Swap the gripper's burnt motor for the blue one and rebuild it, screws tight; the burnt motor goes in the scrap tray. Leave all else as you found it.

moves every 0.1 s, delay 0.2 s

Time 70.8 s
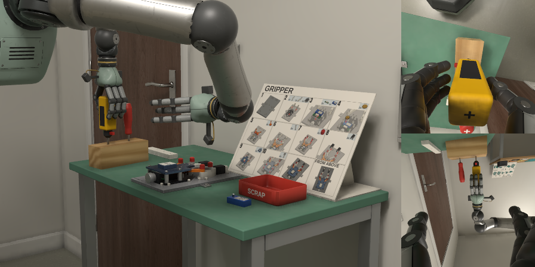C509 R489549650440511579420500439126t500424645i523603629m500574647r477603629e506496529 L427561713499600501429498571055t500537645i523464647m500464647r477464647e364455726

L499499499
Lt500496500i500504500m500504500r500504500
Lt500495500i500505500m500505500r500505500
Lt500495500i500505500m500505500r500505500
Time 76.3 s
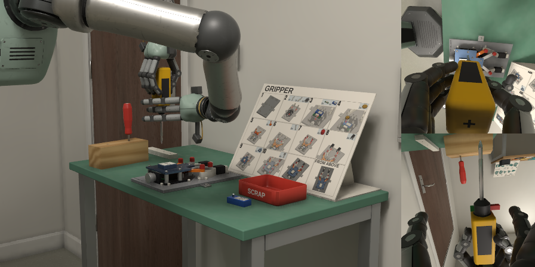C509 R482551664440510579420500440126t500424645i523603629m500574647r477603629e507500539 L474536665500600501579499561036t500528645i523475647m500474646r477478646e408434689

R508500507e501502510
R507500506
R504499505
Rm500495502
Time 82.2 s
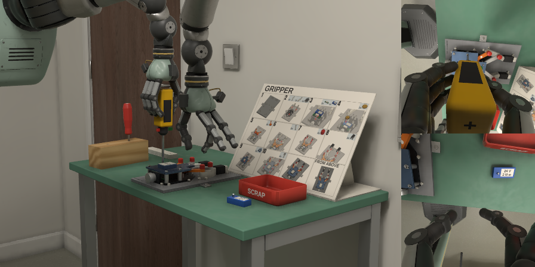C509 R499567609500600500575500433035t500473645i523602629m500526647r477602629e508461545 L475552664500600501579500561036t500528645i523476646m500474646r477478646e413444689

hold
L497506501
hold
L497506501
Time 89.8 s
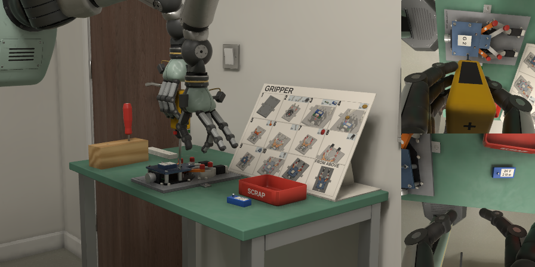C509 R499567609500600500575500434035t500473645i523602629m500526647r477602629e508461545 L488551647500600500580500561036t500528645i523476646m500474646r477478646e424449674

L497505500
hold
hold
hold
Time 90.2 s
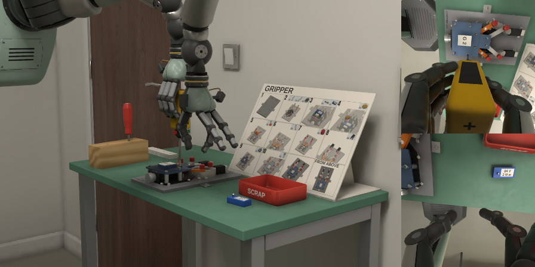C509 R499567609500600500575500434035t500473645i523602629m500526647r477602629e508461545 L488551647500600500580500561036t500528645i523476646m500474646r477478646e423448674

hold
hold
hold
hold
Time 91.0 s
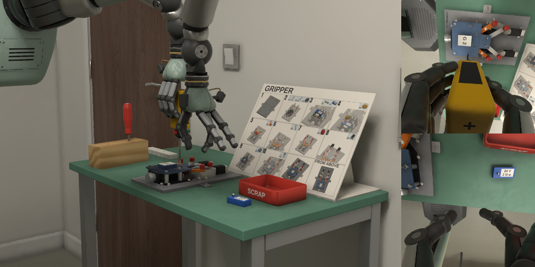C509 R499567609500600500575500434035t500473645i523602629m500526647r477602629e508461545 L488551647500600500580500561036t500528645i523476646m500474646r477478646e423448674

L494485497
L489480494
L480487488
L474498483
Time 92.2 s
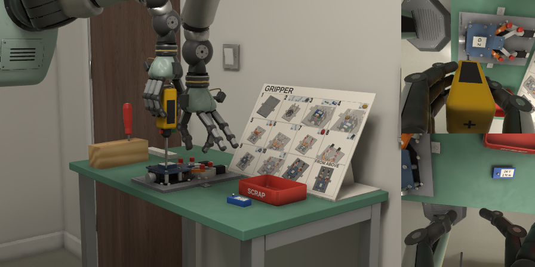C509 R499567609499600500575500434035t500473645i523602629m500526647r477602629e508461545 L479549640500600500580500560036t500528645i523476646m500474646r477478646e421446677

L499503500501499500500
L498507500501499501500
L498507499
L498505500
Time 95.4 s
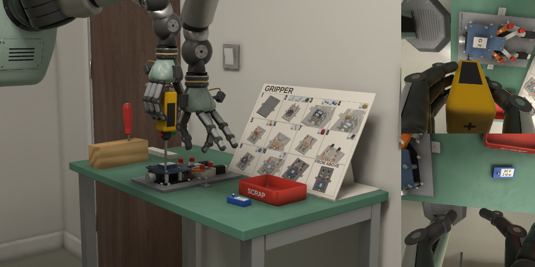C509 R499567609500600500575500434035t500473645i523602629m500526647r477602629e508461545 L479551640499600501579500561036t500528645i523476646m500474646r477478646e422447676

hold
hold
hold
hold
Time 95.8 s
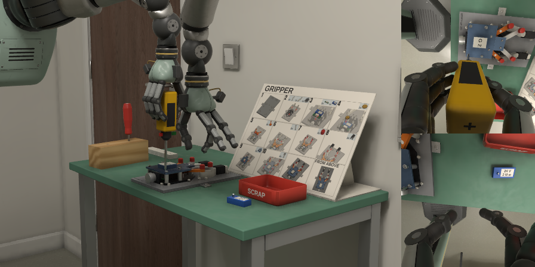C509 R499567609500600500575500434035t500473645i523602629m500526647r477602629e508461545 L479551640499600501579500561036t500528645i523476646m500474646r477478646e422447676

hold
hold
hold
L497504501
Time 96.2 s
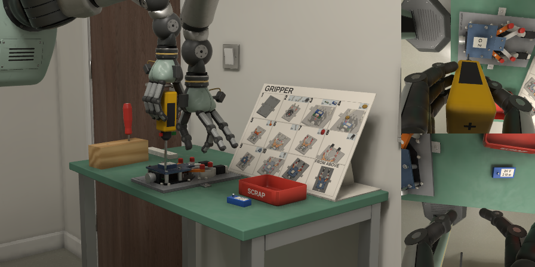C509 R499567609500600500575500434035t500473645i523602629m500526647r477602629e508461545 L479551640499600501579500561036t500528645i523476646m500474646r477478646e422447676

L497499501
L497493501
L496484502
L493479507
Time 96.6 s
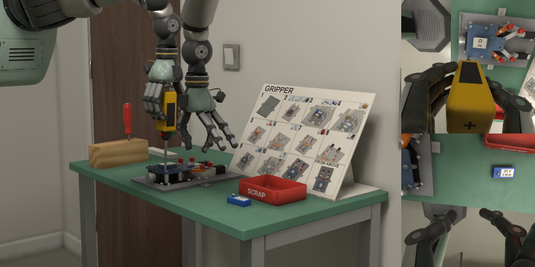C509 R499567609500600500575500434035t500473645i523602629m500526647r477602629e508461545 L479551640499600501579500561036t500528645i523476646m500474646r477478646e422447677

L483485519
L475494530
L472500535
L475503533e482496526
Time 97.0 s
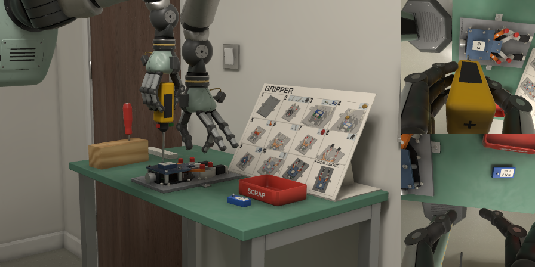C509 R499567609500600500575500434035t500473645i523602629m500526647r477602629e508461545 L476545643499600501579500561036t500528645i523476646m500474646r477478646e418443681

L483507521
L492509507
L497506500
L499501500501500500500
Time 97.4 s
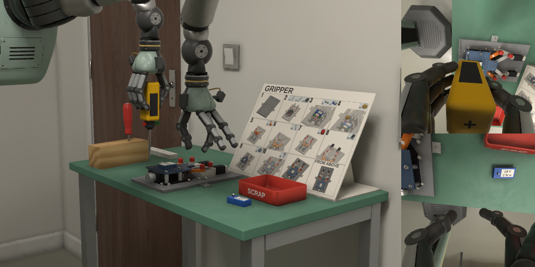C509 R499567610500600500575500434035t500473645i523602629m500526647r477602629e508460545 L466547657499600500579500561036t500528645i523476646m500474646r477478646e410441692

hold
hold
hold
L499503500500500499500
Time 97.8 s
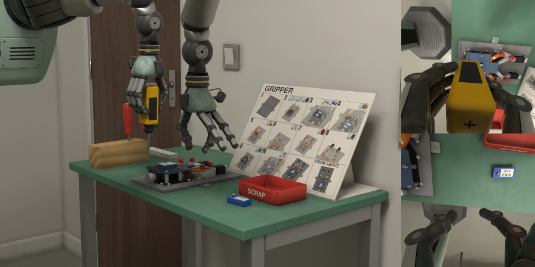C509 R499567609499600500575500433035t500473645i523602629m500526647r477602629e508461545 L466549657499600501579500561036t500528645i523476646m500474646r477478646e410442693

L499507500
L499508500
L499506500
L498507500
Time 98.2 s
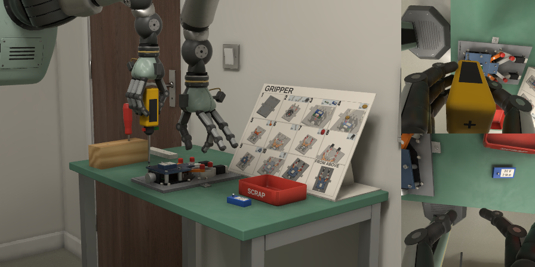C509 R499567609500600500575500434035t500473645i523602629m500526647r477602629e508461545 L466551657500600501579499561036t500528645i523476646m500474646r477478646e411443693

hold
L497506502
hold
hold
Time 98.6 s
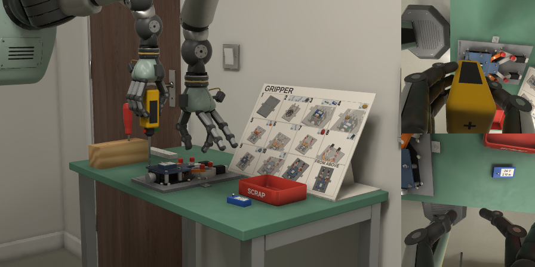C509 R499567609500600500575500433035t500473645i523602629m500526647r477602629e508461545 L466552657500600501579499561036t500528645i523476646m500474646r477478646e411444693

hold
L498505500500500500500
hold
hold
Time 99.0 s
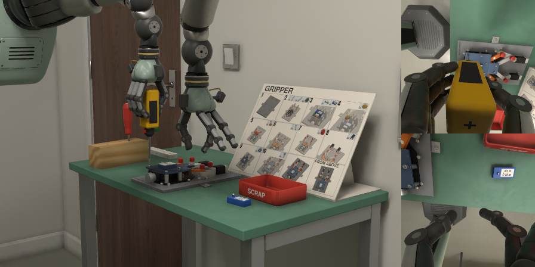C509 R499567609500600500575500434035t500473645i523602629m500526647r477602629e508461545 L466552657500600501579499561036t500528645i523476646m500474646r477478646e411444693

L497505501
hold
hold
hold
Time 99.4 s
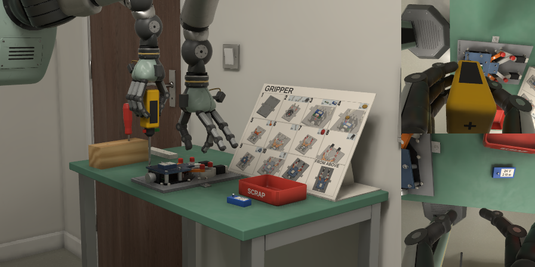C509 R499567609500600500575500434035t500473645i523602629m500526647r477602629e508461545 L466552657500600501579499561036t500528645i523476646m500474646r477478646e411444693

L497505501
hold
hold
L498505501
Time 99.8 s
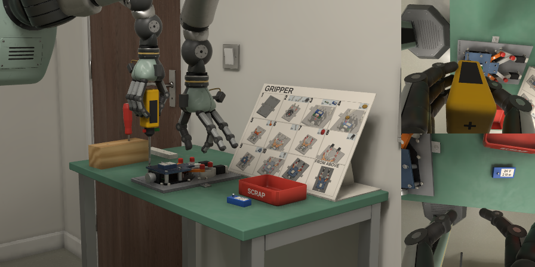C509 R499567609500600500575500434035t500473645i523602629m500526647r477602629e508461545 L466551657500600501579499561036t500528645i523476646m500474646r477478646e411444693

hold
hold
hold
L497505501
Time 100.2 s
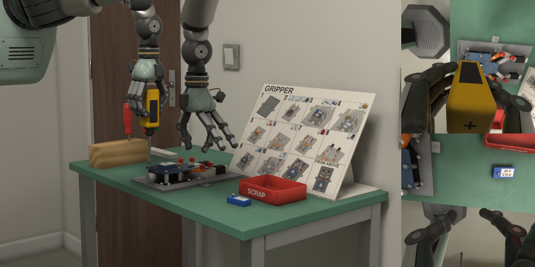C509 R499567609500600500575500434035t500473645i523602629m500526647r477602629e508461545 L466551657500600501579499561036t500528645i523476646m500474646r477478646e411444693

hold
hold
hold
hold
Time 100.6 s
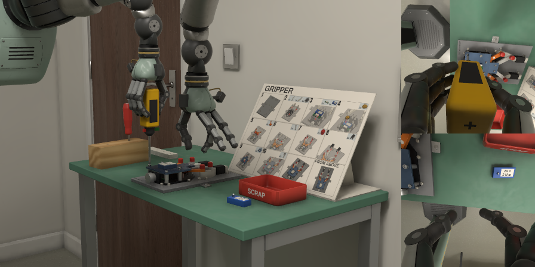C509 R499567609500600500575500434035t500473645i523602629m500526647r477602629e508461545 L466551657500600501579499561036t500528645i523476646m500474646r477478646e411444693

L497505500
hold
hold
hold
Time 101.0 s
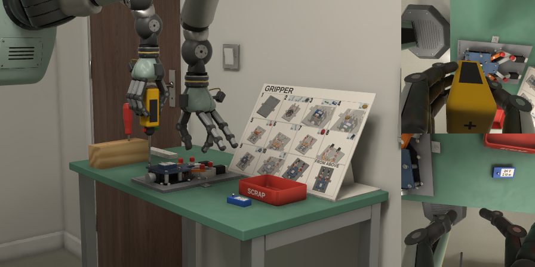C509 R499567609500600500575500434035t500473645i523602629m500526647r477602629e508461545 L466551657500600501579499561036t500528645i523476646m500474646r477478646e411444693

hold
hold
hold
L498505501
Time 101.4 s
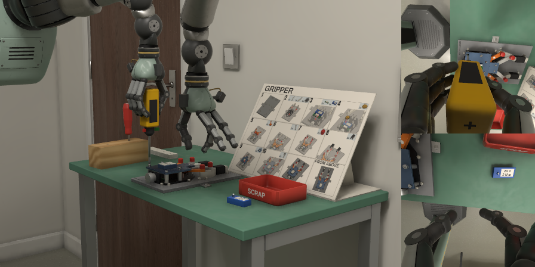C509 R499567609500600500575500434035t500473645i523602629m500526647r477602629e508461545 L466551657500600501579499561036t500528645i523476646m500474646r477478646e411444693

hold
hold
hold
hold
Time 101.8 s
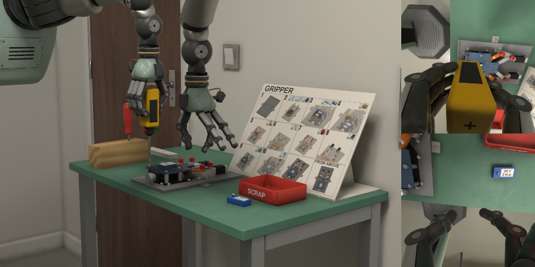C509 R499567609500600500575500434035t500473645i523602629m500526647r477602629e508461545 L466551657500600501579499561036t500528645i523476646m500474646r477478646e411444693

hold
hold
L497499501
L497492502
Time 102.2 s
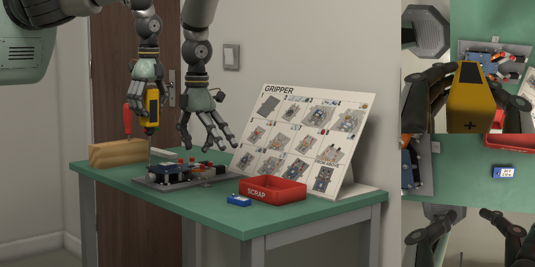C509 R499567609500600500575500434035t500473645i523602629m500526647r477602629e508461545 L466551657500600501579499561036t500528645i523476646m500474646r477478646e411444693

L496484504500498500500
L493479507500494499500
L485483517500484499500
L479490529500475500500
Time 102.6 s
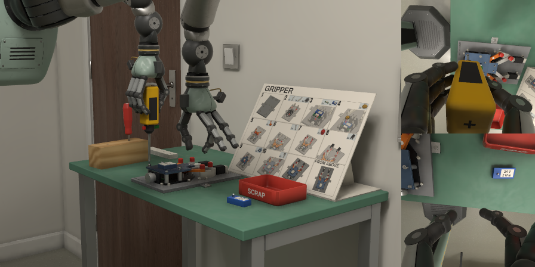C509 R499568609499600500575500434035t500473645i523602629m500526647r477602629e508461545 L466549657500600501579499561036t500528645i523476646m500474646r477478646e409442694

L476494535499471500500
L475494537500469500500e471502526
L474494537500468500500e470501524
L475494535500469500500e470502522
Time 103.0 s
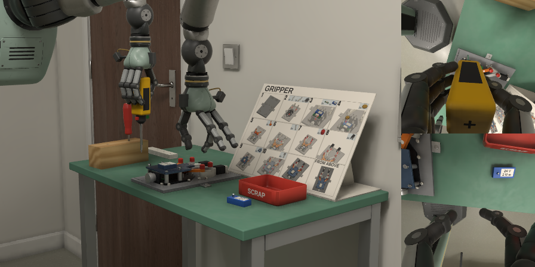C509 R499567609500600500575500434035t500473645i523602629m500526647r477602629e508461545 L458543668500600501554499584036t500528645i523476646m500474646r477478646e399441704

L475494535500470500500e469504521
L474494535500470501500e468504519
L474493536500469501500e468504517
L475494535501469500500e469505515
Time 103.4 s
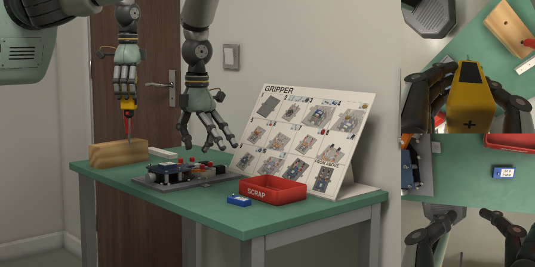C509 R499567609500600500575500434035t500473645i523602629m500526647r477602629e508461545 L447541684500600500510500599036t500528645i523476646m500474646r477478646e384442714

L475494536501469500500e468506514
L475495535500470501500e470506511
L476496534500470501500e472506509
L479498530501473500500e476502506
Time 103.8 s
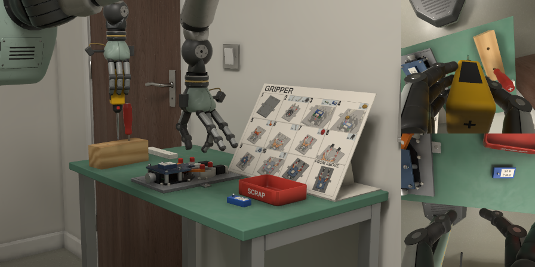C509 R499567609500600500575500434035t500473645i523602629m500526647r477602629e508461545 L438540698500600500469500595036t500528645i523476646m500474646r477478646e369444721

L486503520501482500500e486499502
L492507509500491500500e496499500
L497504502e502499499
L499500500
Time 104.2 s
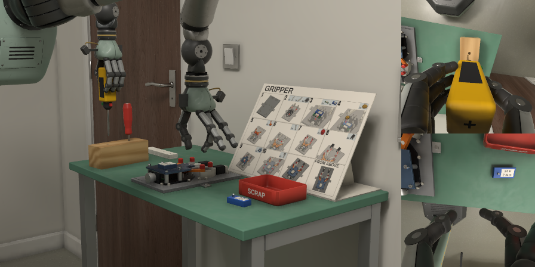C509 R499567609500600500575500434035t500473645i523602629m500526647r477602629e508461545 L427540713499600500431500573036t500528645i523476646m500474646r477478646e358445724

hold
hold
hold
hold
